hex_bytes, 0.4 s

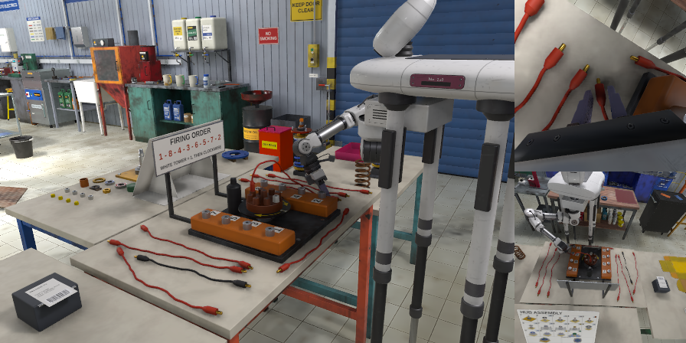R 257 632 1564, 43 89 -17, 10 -23 -97, 28. Base. Camera 662, -1 31 95, 100 4 0

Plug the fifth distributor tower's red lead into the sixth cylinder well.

7EC7E987A800800800BFA800800800
